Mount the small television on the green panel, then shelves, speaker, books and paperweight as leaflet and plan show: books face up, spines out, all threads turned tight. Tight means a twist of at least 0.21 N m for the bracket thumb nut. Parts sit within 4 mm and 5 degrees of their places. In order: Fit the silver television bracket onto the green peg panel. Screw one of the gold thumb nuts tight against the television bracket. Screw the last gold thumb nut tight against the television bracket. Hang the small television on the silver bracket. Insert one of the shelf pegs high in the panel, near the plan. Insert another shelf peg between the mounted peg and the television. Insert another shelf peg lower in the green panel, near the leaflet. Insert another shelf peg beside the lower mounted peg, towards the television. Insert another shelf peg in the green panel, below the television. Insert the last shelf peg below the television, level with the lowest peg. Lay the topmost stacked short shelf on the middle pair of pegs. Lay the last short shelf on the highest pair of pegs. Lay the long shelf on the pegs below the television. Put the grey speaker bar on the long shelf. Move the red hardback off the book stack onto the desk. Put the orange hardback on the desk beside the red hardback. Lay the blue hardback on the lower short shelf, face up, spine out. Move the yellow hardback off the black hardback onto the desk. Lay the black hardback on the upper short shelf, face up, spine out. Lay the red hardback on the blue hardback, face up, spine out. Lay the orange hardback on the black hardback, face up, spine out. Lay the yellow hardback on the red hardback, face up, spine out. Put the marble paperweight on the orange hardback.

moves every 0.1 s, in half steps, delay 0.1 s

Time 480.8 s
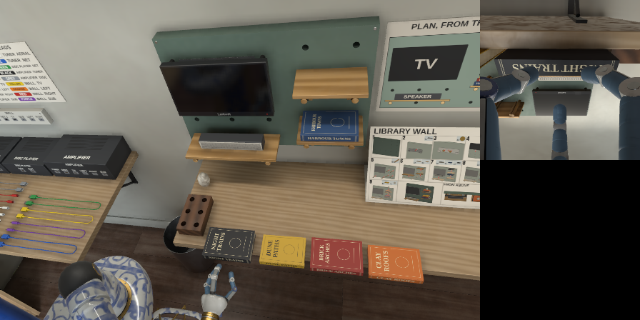C547 R435795382520499598415450517056t500464646i531518646m469518646e404725283

R517516554
R514510558
R513504556e513526518
R510502550
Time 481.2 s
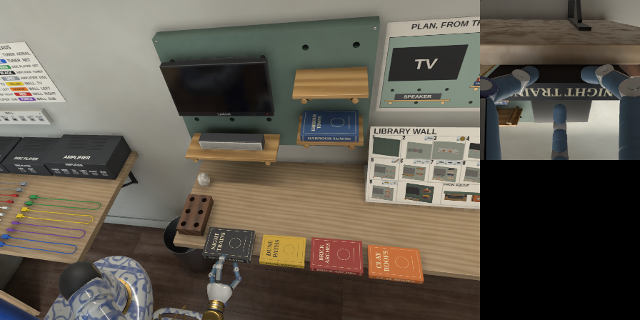C547 R438798394519500598415450516056t500464646i531518646m469518646e409730288

R507496539
R507494528
R502496514
R500498504
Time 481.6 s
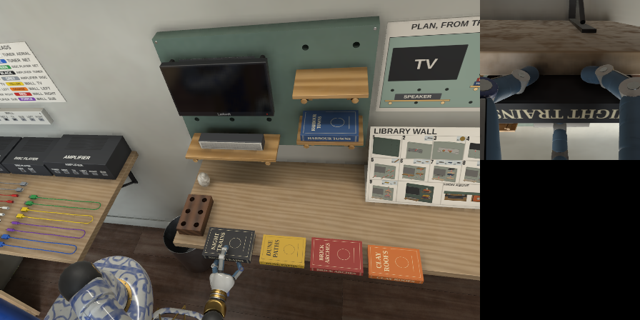C547 R439797402519500598415450516056t500464646i531518646m469518646e412734291

hold
hold
Rt500509500i492495500m508495500
Rm507496502
Ri493496500m516491494
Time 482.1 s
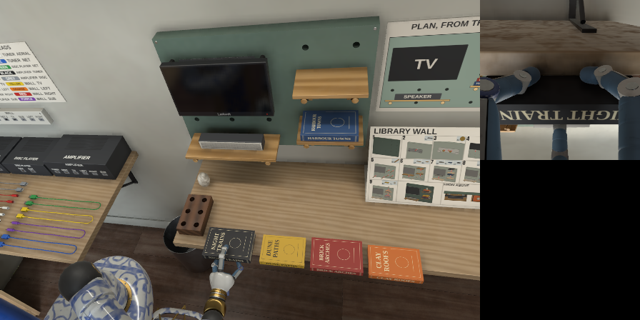C547 R439797402519500598415450517048t500468647i528516647m472516647e412734291

Rt500499500m516491494
Rt500503500i498499500m516491493
Rt500506500i496500500m515492493
Rt500509499i494500499m516492492
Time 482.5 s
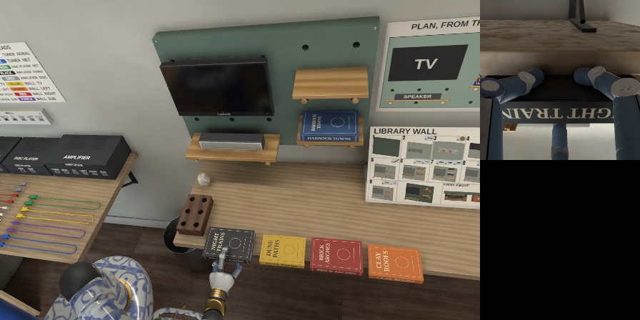C547 R439797402519500598415450517039t500471647i525513647m478512645e412734291

Rt500511498i492501499
Rt500512496i491501498
Rt500512495i490500497
hold
hold
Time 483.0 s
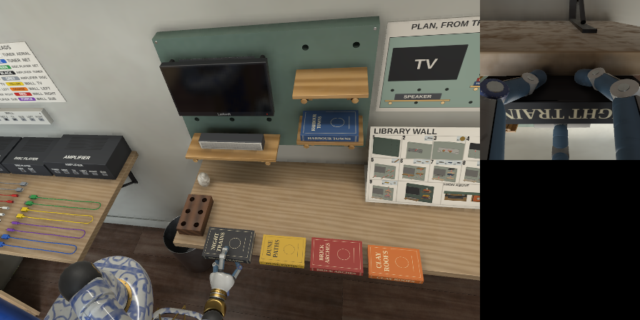C547 R440797402519500598415450517037t500474647i524514647m478514645e412734291

hold
hold
R498498501
hold
hold
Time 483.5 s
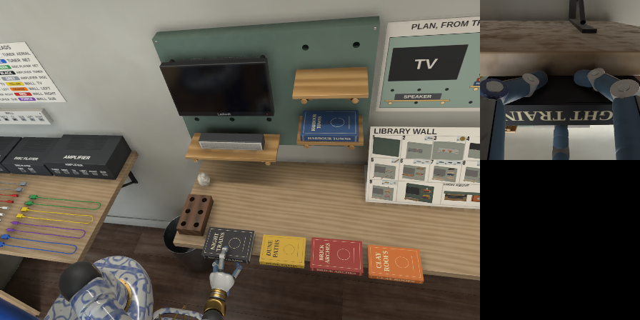C547 R439797402519500598415450517036t500475646i523514647m478515646e412734291

hold
R498478496
R497460495
R497450493t500498501i499500500
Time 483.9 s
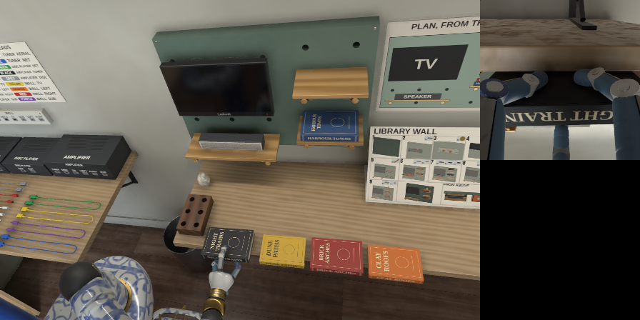C547 R439794402519501598415450517036t500475646i524513647m479515646e411732291

R498448492t500496501
R499442487t500495501i497501499e487456482
R498438486t500499500i493505499e484452481
R498438492t500503499i489509499
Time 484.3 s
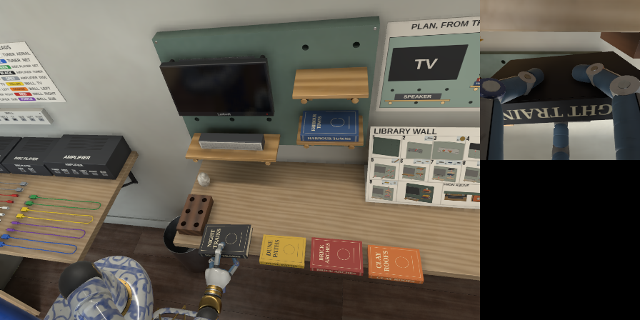C547 R439783399519501598415450517038t500470648i527508647m482512644e410722287

R500442504t500507498i489509499
R501450511
R501460511
R501476506
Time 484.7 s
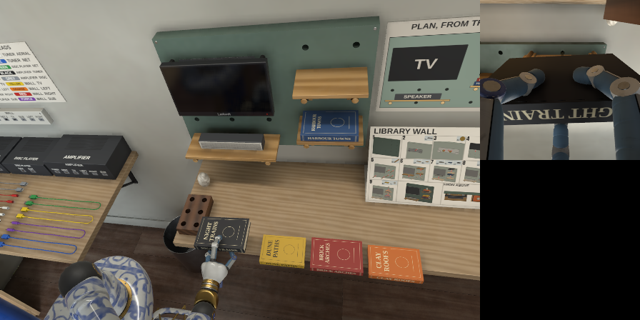C547 R439771400519501598415450517037t500472647i525511647m480513645e408712285

hold
hold
hold
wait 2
B500498500
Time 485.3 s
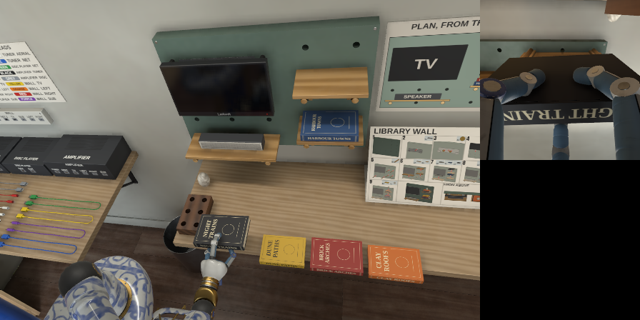C547 R439770401519501598415450517037t500472647i525511647m480513645e408710286

B500492500
B499486500
B499480500
B499475500
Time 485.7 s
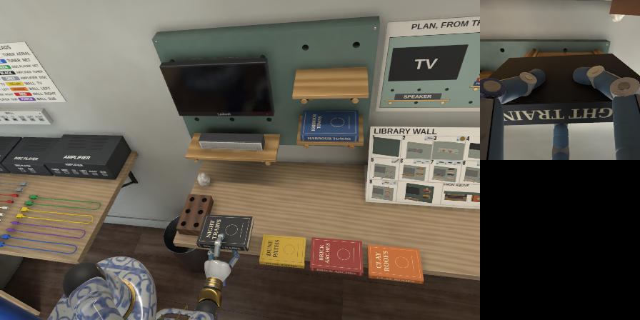C547 R443770400519501598415450517037t500472647i525511647m480513645e411711285

B499470500
B498465500
B498461500
B498458500
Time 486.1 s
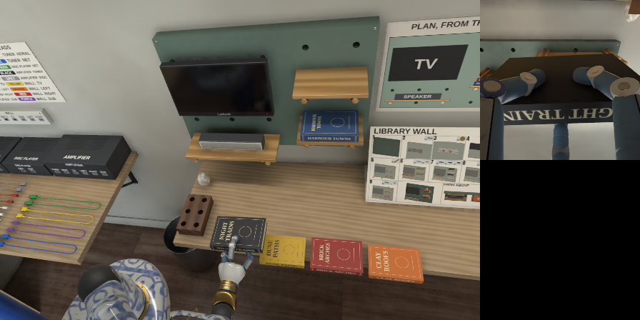C547 R456770396519501598415450517037t500472647i525511647m480513645e423711282

B498455500
B498452500
B498450501
B497449501
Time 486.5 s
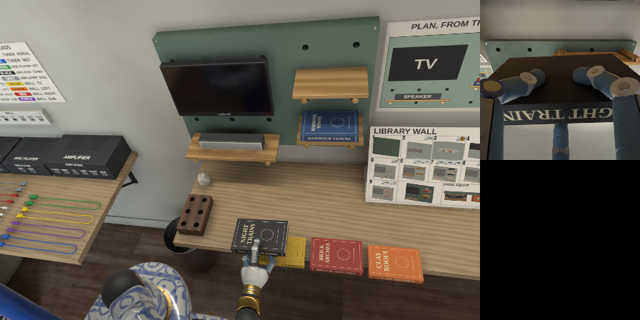C547 R476770392519501598415450517037t500472647i525511647m480513645e442711277

B497449500
B498449500
B498450500
B498452500
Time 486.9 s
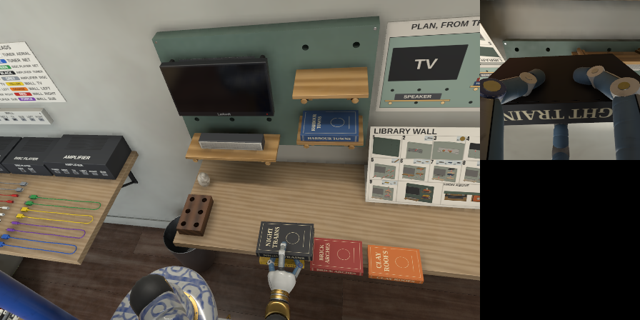C547 R497770386519501598415450517037t500472647i525511647m480513645e464711272

B498455500
B498458500
B498462500
B498466500
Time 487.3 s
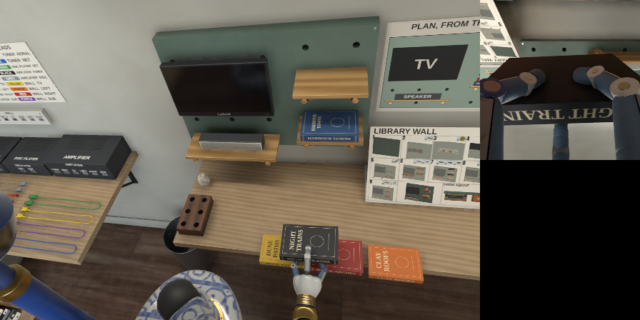C547 R516770382519501598415450517037t500472647i525511647m480513645e483710267

B499471500
B499475500
B499481500
B499487500
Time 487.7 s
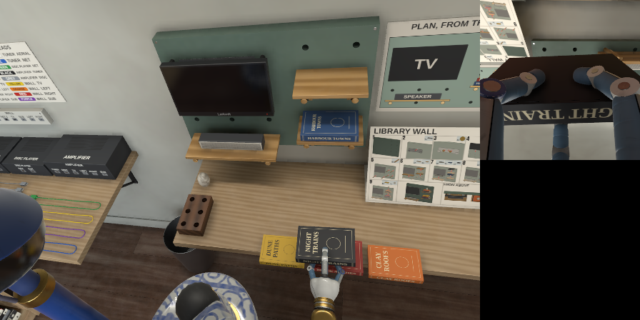C547 R528770379519501598415450517037t500472647i525511647m480513645e496710264

R498498501 B500493500
hold
hold
hold
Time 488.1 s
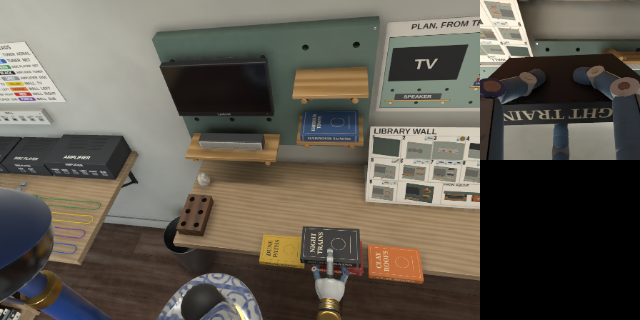C547 R530770378519501598415450517037t500472647i525511647m480513645e500711263

hold
R514478511504500498500
R527456525506500499500
R533436533508500498500
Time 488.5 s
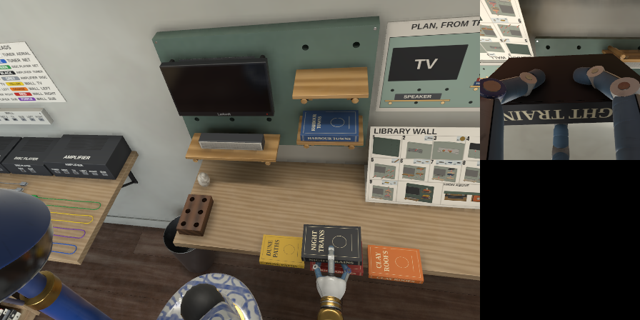C547 R533767380519499598415450516037t500472647i525512647m480513645e500710264

R534420535512500497500e511476515
R530406535512502497500e505470511
R524402533513502499500e498468505
R515398533513500499500e496466506
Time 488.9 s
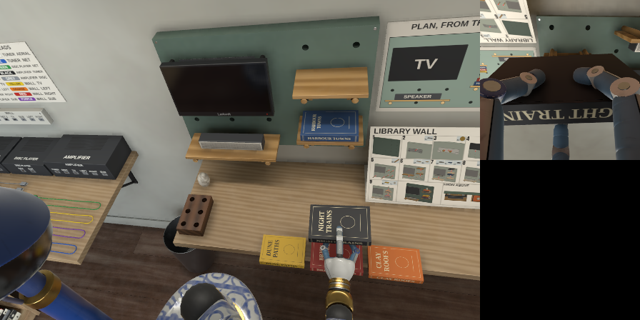C547 R539749388519492598414451513037t500472647i525512647m480513645e503703267

R511396532512500497500e496466506
R506396532510502498500e494462507
R502396532510502498500e494466507
R496396535510500498500
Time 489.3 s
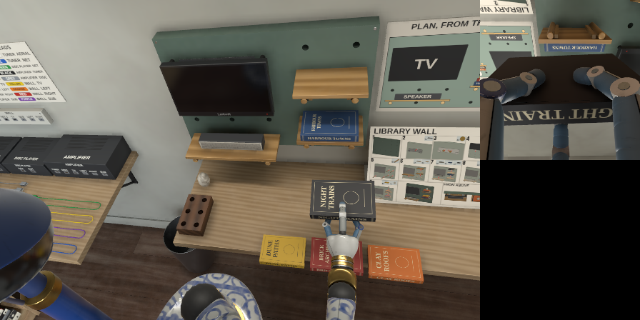C547 R542726395519485597413451510037t500472647i525512647m480513645e502695269

R496398535510500498500
R494400538510502498500
R490400540510502498500
R489400543508500498500
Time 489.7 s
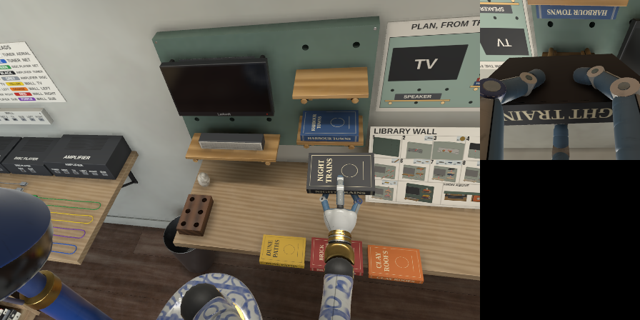C547 R541704403519479596413452507037t500472647i525512647m480513645e501686273

R489402547506500499500
R488404550e496454533
R487406552
R488412554
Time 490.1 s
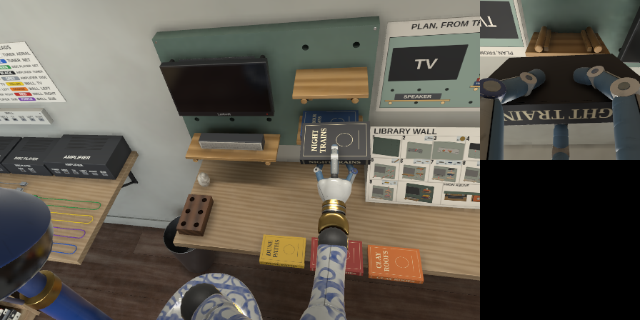C547 R538683414519477595413452505037t500472647i525512647m480513645e500675279

R487418557
R489428552
R490440544
R493452537
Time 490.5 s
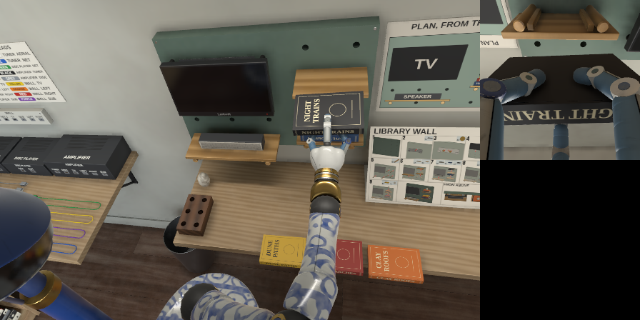C547 R535666426519476595413452505037t500472647i525512647m480513645e498664289

R496464529
R497480517
hold
hold
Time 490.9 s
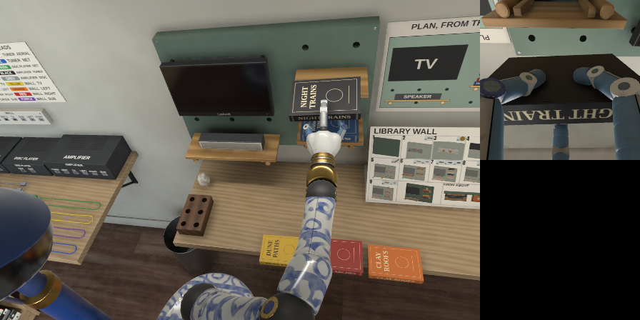C547 R534660431519476595413452505037t500472647i525512647m480513645e496660295

hold
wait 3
R502498499
hold
hold
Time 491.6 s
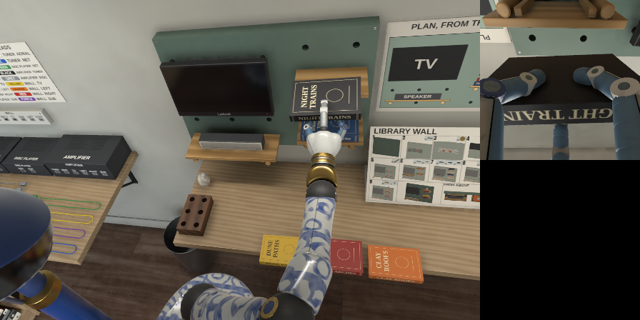C547 R534660431519476595413452505037t500472647i525512647m480513645e496660295

hold
R507500525493500503500
R516502552485500505500
R521504568481500507500
R520502566482500508500
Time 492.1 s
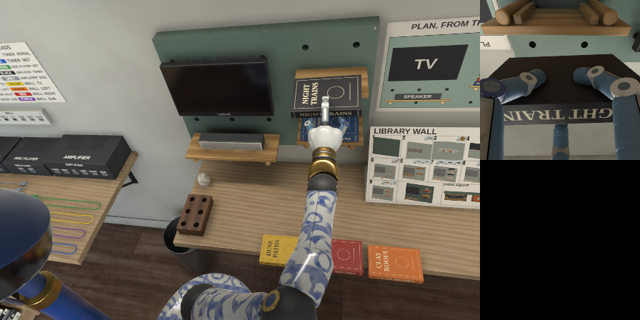C547 R536661436519482597414450508037t500472647i525512647m480513645e498659300

R517504556484500508500
R513508542487500506500
R507516525
R502518510
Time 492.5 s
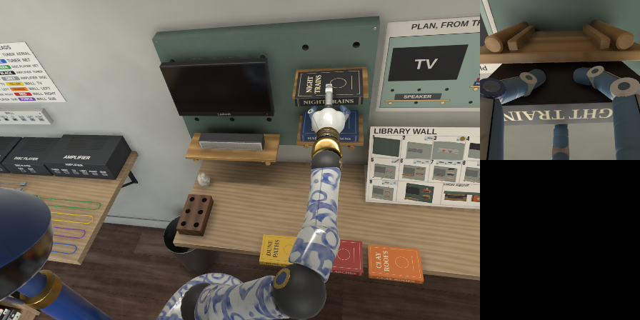C547 R540663449519495598416447513037t500472647i525512647m480513645e503661310

R501512502
hold
hold
Rt500499500i498502500m496502500
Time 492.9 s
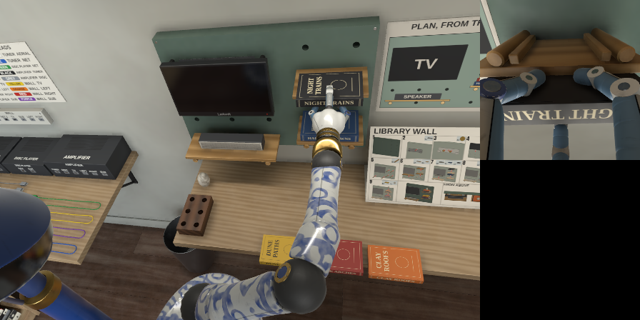C547 R540666450519496598416447514037t500472647i524512647m480513645e503661311

Rt500498500i496502500m489506501
Ri495503499m490506500
R500498500i494504499m489506500
R500500500498500501500i494504498m489507499
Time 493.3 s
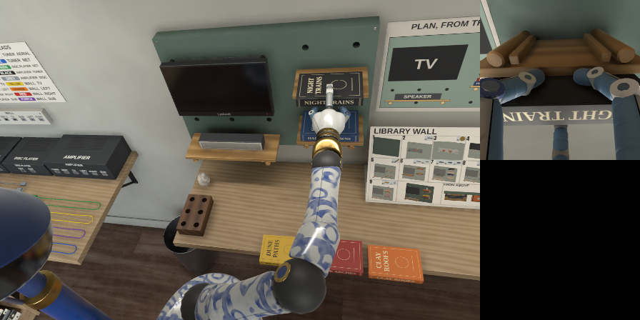C547 R540666450519496598416447514044t500471647i524513647m472518646e503661311

Rt500501500i494504498m489506500
Rm493504500
Ri496502499
Ri497501500
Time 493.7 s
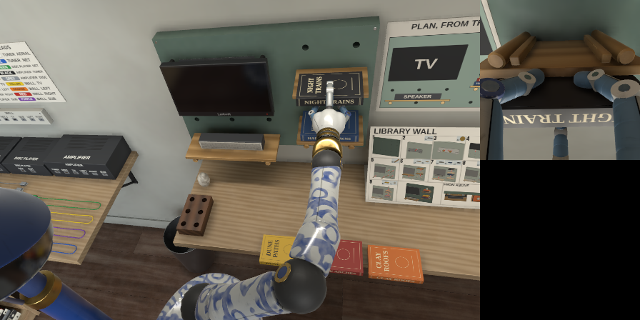C547 R540666450519497598417447514052t500471647i521514646m460524645e503661311

Ri499500501
Ri500499501
Ri500499501
Ri498499500
